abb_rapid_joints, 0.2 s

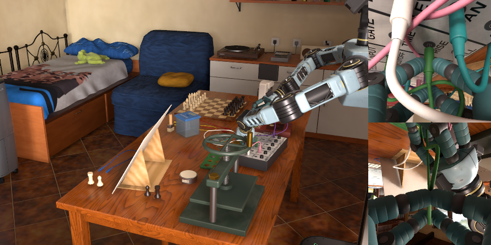R joints 67 46 -99 121 6 -36 -21, 479 3 989, 61 61 -50, -71 71 0, 0, tips 19 -5 109, 19 7 109, -19 7 129, -19 -7 129. L joints 63 32 -96 77 -73 32 39, 516 22 852, 14 -65 -74, 97 24 -3, 4, tips 19 9 129, 19 -11 130, -19 -6 132, -19 3 132. Torso joints 779. Base. Camera 124 1833 1650, 34 -87 -36, -93 -36 0
T_ROB_R: MoveAbsJ [67.1,46.4,-99.2,121.0,6.0,-35.7,-20.7], vmax, fine, tool0;
T_ROB_R: g_MoveTo 0.0;
T_ROB_R: Set_thumb [18.6,-4.7,108.8];
T_ROB_R: Set_index [18.6,6.6,109.1];
T_ROB_R: Set_middle [-18.6,6.6,129.2];
T_ROB_R: Set_ring [-18.6,-6.5,129.3];
T_ROB_L: MoveAbsJ [63.2,32.2,-96.4,76.8,-72.7,32.1,38.9], vmax, fine, tool0;
T_ROB_L: g_MoveTo 3.8;
T_ROB_L: Set_thumb [18.7,9.1,129.4];
T_ROB_L: Set_index [18.6,-10.9,130.1];
T_ROB_L: Set_middle [-18.6,-5.9,131.8];
T_ROB_L: Set_ring [-18.6,3.2,131.9];
Set_torso [778.6];
Set_base [0.0,0.0,0.0];

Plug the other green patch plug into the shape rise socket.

T_ROB_R: MoveAbsJ [66.5,46.1,-99.1,120.4,5.5,-35.5,-20.5], vmax, fine, tool0;
T_ROB_R: Set_thumb [18.6,8.1,97.7];
T_ROB_R: Set_index [18.6,-13.4,88.3];
T_ROB_R: Set_middle [-18.6,3.1,127.8];
T_ROB_R: Set_ring [-18.6,-3.0,127.9];
T_ROB_L: MoveAbsJ [61.9,31.4,-96.0,75.0,-72.1,31.9,37.2], vmax, fine, tool0;
T_ROB_L: g_MoveTo 0.0;
T_ROB_L: Set_thumb [19.0,-15.2,114.7];
T_ROB_L: Set_index [18.6,27.0,102.2];
T_ROB_L: Set_middle [-18.6,34.0,97.9];
T_ROB_L: Set_ring [-18.6,-36.3,97.3];
Set_base [0.1,-0.1,0.0];
